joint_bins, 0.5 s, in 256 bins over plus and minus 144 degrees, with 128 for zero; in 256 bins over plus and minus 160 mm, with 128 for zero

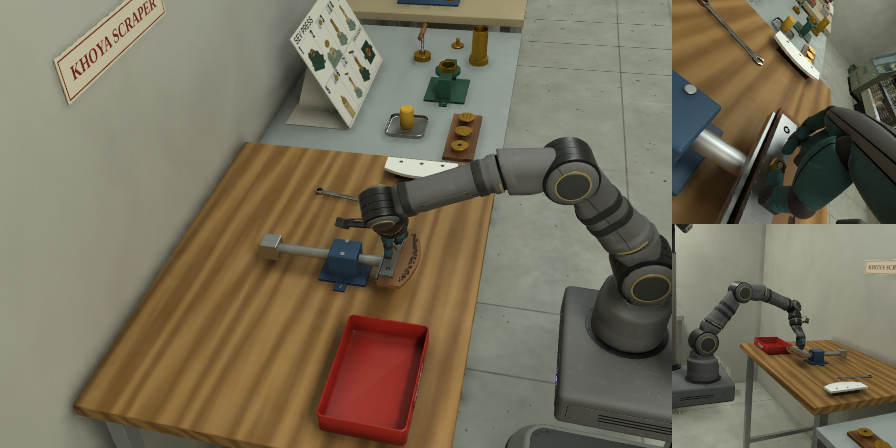R joints -10 30 2 79 -35 86 118, 512 -6 75, 1 1 -100, -14 -99 -1, 11, tips 15 23 90, 15 56 91, 5 37 62. Torso joints 462. Base. Camera 272 1031 1023, 25 -73 -63, -96 -28 -6

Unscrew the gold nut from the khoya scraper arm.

128 135 126 117 134 138 138 37 128 128 128 128 128 128 128 128 128 128 128 128 128
